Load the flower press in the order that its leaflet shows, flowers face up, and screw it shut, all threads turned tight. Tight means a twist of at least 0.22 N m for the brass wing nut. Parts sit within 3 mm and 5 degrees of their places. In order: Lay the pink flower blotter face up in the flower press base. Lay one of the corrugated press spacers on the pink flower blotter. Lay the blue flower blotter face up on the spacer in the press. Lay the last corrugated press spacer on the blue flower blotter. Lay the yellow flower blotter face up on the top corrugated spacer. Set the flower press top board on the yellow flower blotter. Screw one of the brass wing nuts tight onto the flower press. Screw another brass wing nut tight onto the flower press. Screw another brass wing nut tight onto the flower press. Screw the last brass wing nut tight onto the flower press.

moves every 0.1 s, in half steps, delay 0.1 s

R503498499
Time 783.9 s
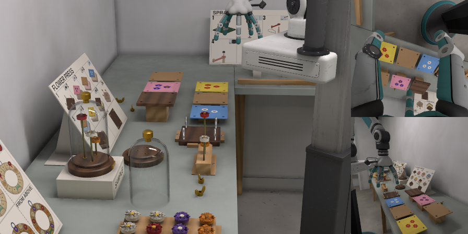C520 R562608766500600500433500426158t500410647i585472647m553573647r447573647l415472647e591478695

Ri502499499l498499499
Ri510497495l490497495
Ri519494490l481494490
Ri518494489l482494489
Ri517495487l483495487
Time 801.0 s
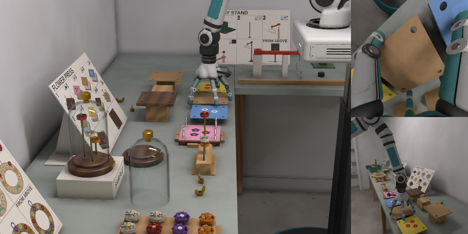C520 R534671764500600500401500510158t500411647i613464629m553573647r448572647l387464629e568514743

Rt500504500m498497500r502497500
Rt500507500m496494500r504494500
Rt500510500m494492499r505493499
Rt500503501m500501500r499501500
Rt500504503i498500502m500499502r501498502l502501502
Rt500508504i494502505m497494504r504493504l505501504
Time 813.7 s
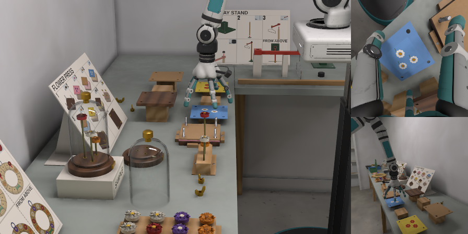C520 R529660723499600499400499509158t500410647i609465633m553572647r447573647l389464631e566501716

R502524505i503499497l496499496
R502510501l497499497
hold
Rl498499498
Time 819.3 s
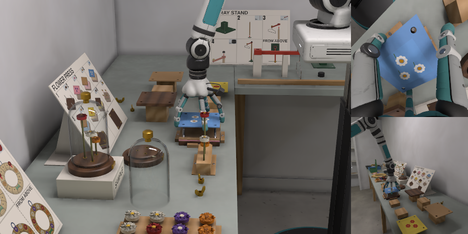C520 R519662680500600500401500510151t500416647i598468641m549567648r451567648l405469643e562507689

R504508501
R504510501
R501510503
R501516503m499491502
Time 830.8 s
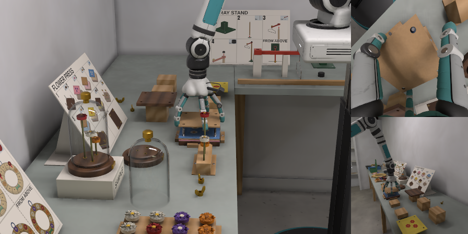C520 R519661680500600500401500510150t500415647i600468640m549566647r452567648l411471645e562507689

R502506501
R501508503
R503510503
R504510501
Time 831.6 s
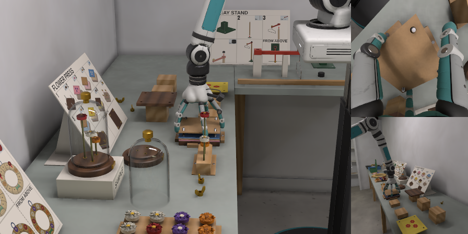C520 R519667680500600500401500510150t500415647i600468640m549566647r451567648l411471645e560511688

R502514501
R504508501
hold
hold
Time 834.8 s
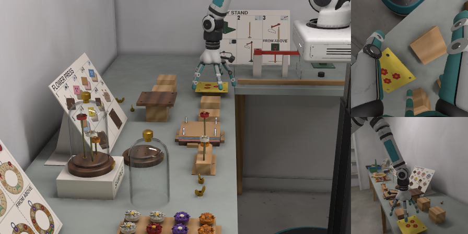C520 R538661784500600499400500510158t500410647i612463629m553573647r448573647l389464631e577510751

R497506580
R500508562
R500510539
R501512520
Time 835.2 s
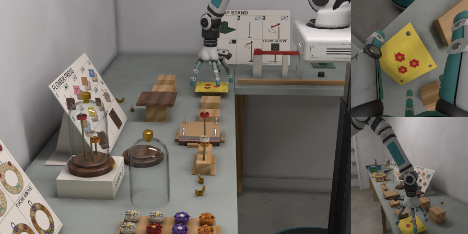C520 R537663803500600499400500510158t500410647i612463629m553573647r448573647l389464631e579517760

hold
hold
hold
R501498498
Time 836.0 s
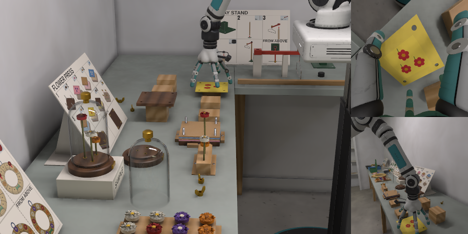C520 R537666805500600500401500510158t500410647i612463629m553573647r448573647l389464631e578520761

R501520496
R503514499
R503508499
hold
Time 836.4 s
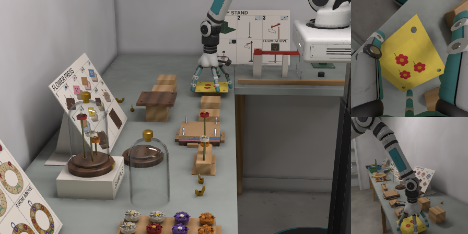C520 R538671804500600500401500510158t500410647i612463629m553573647r448573647l389464631e577523762

R501500498
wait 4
R503496497
hold
R501498496
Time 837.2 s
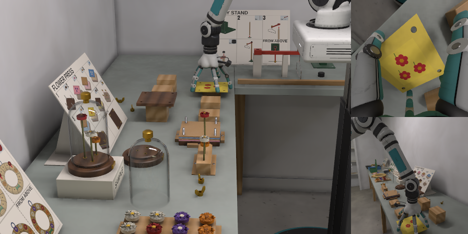C520 R538671804500600500401500510158t500410647i612463629m553573647r448573647l389464631e577524762

hold
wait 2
Rt500503500m498497500r502497500l498499498
Rt500507500m496494500r504494500
Rt500509500m494492500r505492500
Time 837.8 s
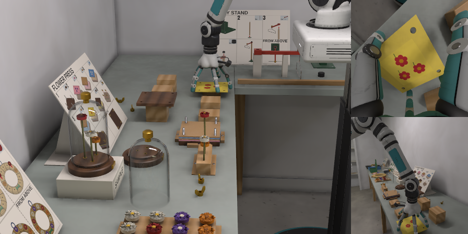C520 R538671804500600500401500510158t500412647i612463629m551571647r449571647l388464630e577524762

Rt500509500m498497500r502497500
Rt500501501m500499501
Rt500506503i496501504m497495503r503495503l502501502
Rt500510504i494502505m494490504r506490504l506502505
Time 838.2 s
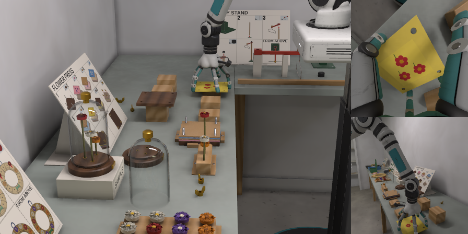C520 R538671804500600500401500510153t500415647i612463629m550569647r451568646l387463629e577524762

Rt500511503i494502505m494491503l508502507
R503492499t500512502i494502505m494491502r506490502l508502506
R503482497t500513502i494502505m495491501l505502504
R501472487i494502504m496491501r505491501
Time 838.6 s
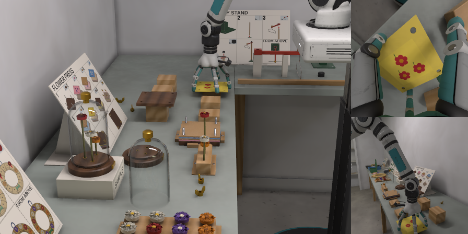C520 R538670804500600500401500510150t500415647i605466636m548567648r453567648l397466638e577523762

R496464466i494502504r504491502l504502503
R492466441i494502504l502501501
R488474418i493502504
R486482398m497491502r504490502l502500501
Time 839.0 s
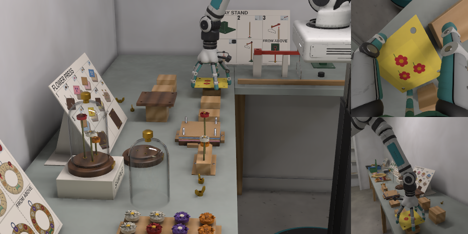C520 R536663795500600500401500510150t500416647i598468641m548567647r452567647l401468640e577516757

R485488387l504501503
R485490383i496502502l505501503
R484490380r503490502l502501501
R484492380i496501502l499500499
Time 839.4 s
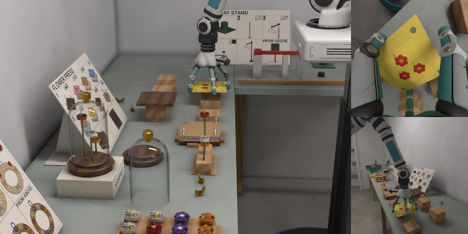C520 R533661770500600501401500510150t500415647i592470644m548567647r453567647l405469643e573509745

R484492380l500500499
R484490380l502501501
R486492381m497491502l504501502
R483492382l505501502
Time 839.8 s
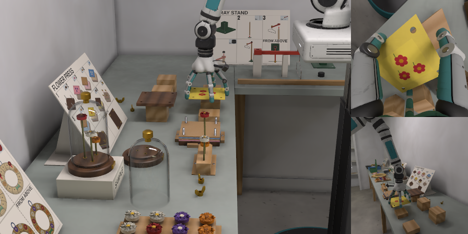C520 R529659743500600501401500510150t500415647i589471645m548567647r452566647l406470643e568504730

R483492382
R483492382
R483490382
R485490383
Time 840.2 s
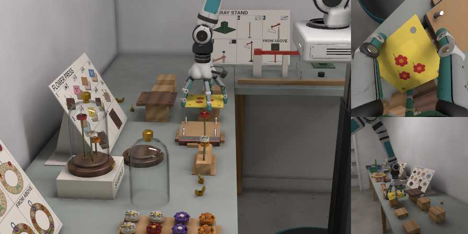C520 R524658717500600501401500510150t500415647i589471645m548566647r452566647l410470645e565502713

R485492383
R485494387m498490502r502490502l501501501
R486494398
R487502416
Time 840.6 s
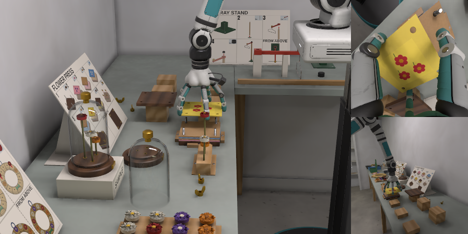C520 R521657691500600501401500510150t500415647i589471645m549566647r452566647l411471645e565502697

R490512436
R496520460
R498520482
R501514498
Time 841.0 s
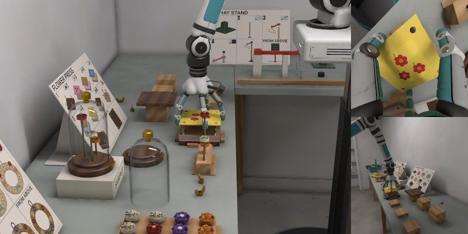C520 R519660679500600501401500510150t500415647i589471645m549566647r452566647l411471645e563505688

hold
hold
hold
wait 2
R502498505r501490502
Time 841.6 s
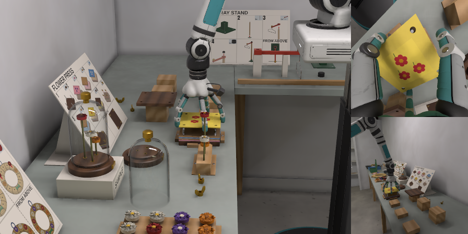C520 R519661679500600500401500510150t500415647i589471645m549566647r452566647l411471645e562507688

hold
hold
hold
R499502502
R499504502
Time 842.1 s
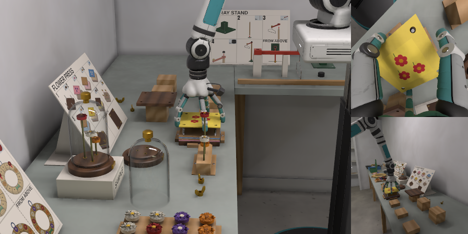C520 R519661679500600500401500510150t500415647i589471645m549566647r451566647l411471645e562507688

R501506503
R501508503
R502510501
R504510501
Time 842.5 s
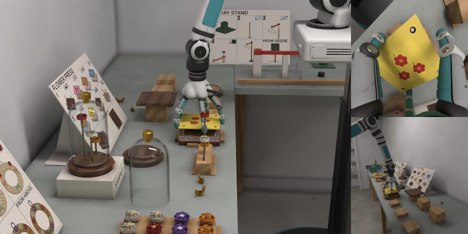C520 R518663679500600500401500510150t500415647i589471645m549566647r451566647l411471645e561508688

R504512501
R501514503
R501516503
R502516501
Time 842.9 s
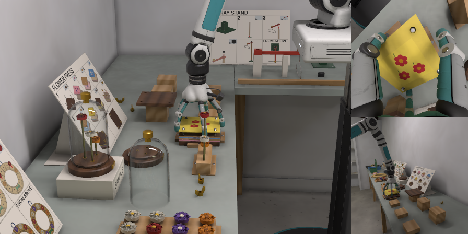C520 R518666679500600500401500510150t500415647i589471645m549566647r451566647l411471645e560511688

R502512501
R502508501
hold
R503500503
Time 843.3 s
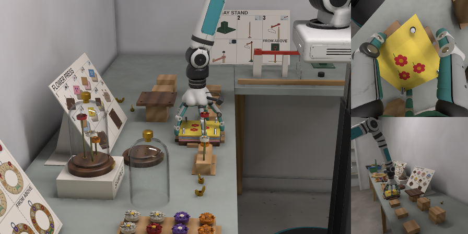C520 R518670679500600500401500510150t500415647i589471645m549566647r451566647l411471645e558513687

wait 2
Rt500511502m499493501r501493501
R504498501t500503501m500498501r500498501
R504496501t500499500m500501500r500501500
R502492501
R502482501m501500500r499500500
R501468503t500500501m501501500r499501500
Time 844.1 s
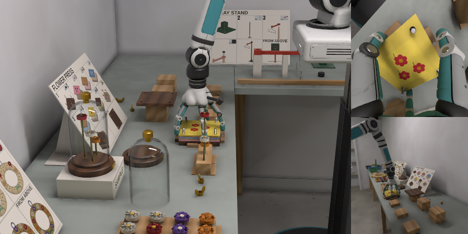C520 R518669679500600500401500510153t500413646i589471645m549567647r451567647l411471645e558513687

R497452507t500498500m503502500r497502500
R492440516t500498500m503503500r497503500
R477436538i502500499l498499499
R457440561i512496493m501502500r499502500l488496493
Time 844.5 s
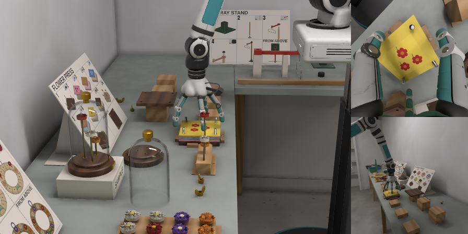C520 R517660681500600500400500510158t500411646i589471645m551570647r448570647l411471646e563506689

R443454577i516495490m501502500r499502500l485495491
R437470587i515495490l485495490
R433482590500500500500i512496491l487496490
R433488590i509497493l491497493
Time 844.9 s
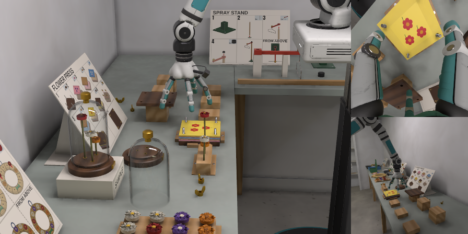C520 R505650696500600500400500510158t500410646i603466637m553572647r447572647l398467637e564503699

R435490591l494498495
R435492591l497499497
R439494586t500499500i501500499
R445500575
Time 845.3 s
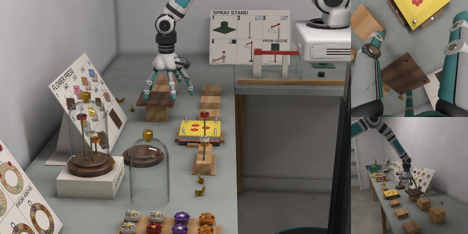C520 R490648716500600500400500510158t500411647i612463630m553573647r447573647l388464630e559510710

R458510559
R472518541
R486520520i502499498
R497516507
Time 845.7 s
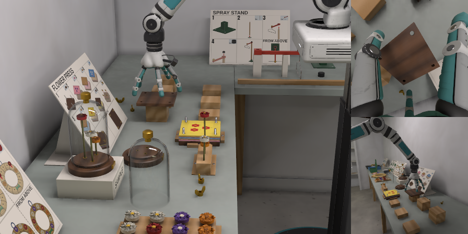C520 R480650729500600500400501510158t500410646i611464631m553573647r447573647l388464629e555518716

R504508501
R502502501i501500499
hold
hold
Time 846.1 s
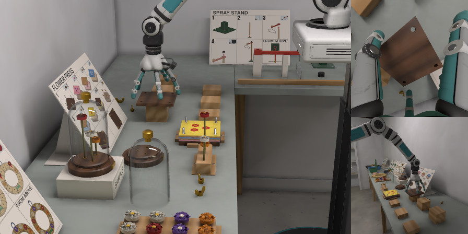C520 R480652730500600500400500510158t500410646i612463630m553573647r447573647l388464629e554520717

R504508500
R504518500i502499498
R503522499
R502522501
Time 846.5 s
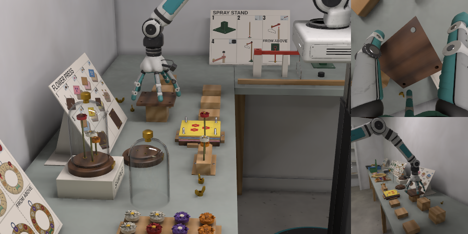C520 R480655730500600500400500510158t500410646i611464631m553573647r447573647l388464629e553522717

R502516501i501500499
R502508501
hold
R504500501
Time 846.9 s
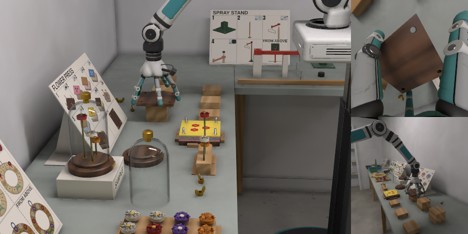C520 R480659730500600500400500510158t500410646i612464630m553573647r447573647l388464629e552524717

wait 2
Rt500504500m498497500r502497500
Rt500507500m496495500r505495500
Rt500510500m494493500r506493500
Rt500505501m500501500r500501500
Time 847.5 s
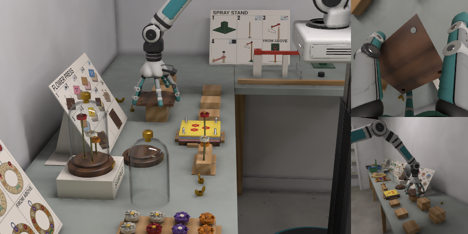C520 R480659730500600500400500510156t500414647i611464631m551569647r449569647l388464629e552524717

Ri500500499m499498502r500498502l501500502
Rt500508503i497501502m497493503r503493503l504501503
Rt500510503i494502505m494490503r506490503l506502505
Ri495502504m495491503r505491503l506502505
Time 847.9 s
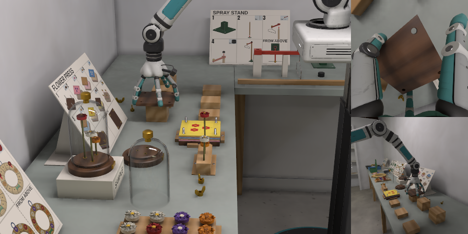C520 R480659730500600500400500510153t500416647i608465633m549569648r450569648l389464630e552524717

R502494501t500512502i496501503m495491502r505491502l506502505
R502482501l506502505
R510472491i499500500l506502504
R523466473m496491502l506502504
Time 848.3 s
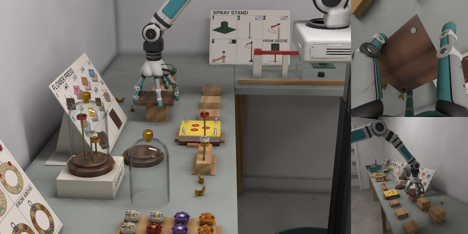C520 R480657730500600500400500510151t500416647i600468640m548568648r452568648l396466637e552523717

R541470449r504491502l506502504
R557482430t500512503m497491502l507502504
R569494415l507502504
R574502406r503491502l507502504
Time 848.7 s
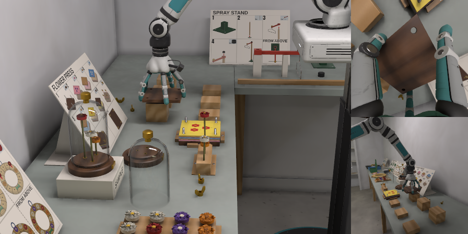C520 R488652719500600500400500510151t500416647i595469643m548567648r452567648l404469641e557514712

R578504402
R580504402
R576504407
R569506415
